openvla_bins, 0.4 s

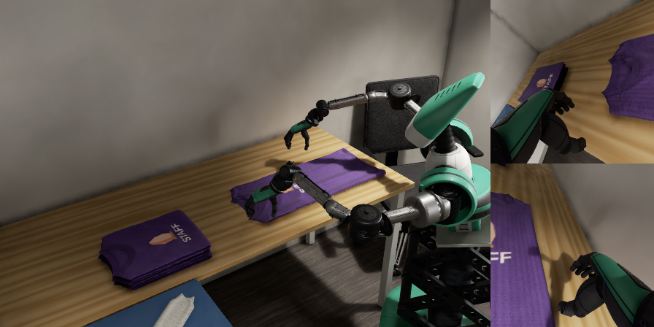R 242 -77 2318, 3 87 50, -97 -10 23, 64, tips 15 7 125, 21 86 125, 4 86 125, -12 87 122, -27 89 109. L 66 183 1872, 3 87 49, 97 10 -24, 64, tips 15 -7 124, 21 -86 125, 4 -86 126, -12 -86 122, -28 -89 109. Base. Camera 1209, -4 -86 -50

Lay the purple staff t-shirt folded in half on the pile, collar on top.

124 136 123 128 104 115 170 128 128 128 128 128 128 128 128 128 128 128 128 128 128 128 164 108 157 127 103 115 171 128 128 128 128 128 128 128 128 128 128 128 128 128 128 128 128 128 128
